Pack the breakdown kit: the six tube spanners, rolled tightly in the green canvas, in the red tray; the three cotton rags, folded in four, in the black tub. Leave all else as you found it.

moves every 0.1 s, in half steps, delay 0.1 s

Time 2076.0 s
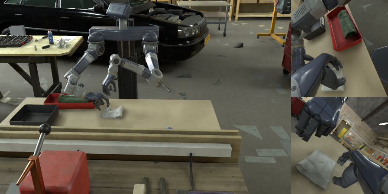C525 R432718663542591498591458495045t515517625i524577625m507577625r490540566l479539559e367692735 L445709704528596508591471530030t515476625i524431625m506431625r490460566l479461560e521690716

R542496514501500517500 L592486525491488530500
R545496517501500517500 L591490522491490530500
R547498519499500518500 L591492513490488529500e582562594
R550500522501500520500 L594498505490488526500
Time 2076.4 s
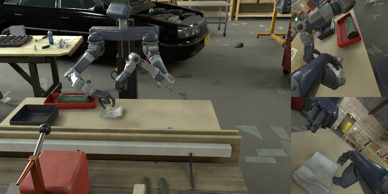C525 R443718667527596498596473495045t515517625i524577625m507577625r490540566l479539559e368690733 L466707708502600500591498541030t515476625i524431625m506431625r490460566l479461560e541705734

R553504525502500521500e512476478 L593504499488488525500
R555506526501500523500 L590506494487488523500
R552506526501500523500 L590506491487486523500
R548510525501500523500 L587508491488486525500
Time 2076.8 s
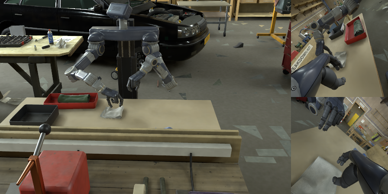C525 R452720671512599500599488494045t515517625i524577625m507577625r490540566l479539559e372685728 L483708706486599491586517548030t515476625i524431625m506431625r490460566l479461560e546719761

R545520525499500521500 L579512488489488520500
R543526524501500520500 L570514486491490516500
R532526519501500517500 L553514487492492512500
R519522512500500511500 L534510490495494509500
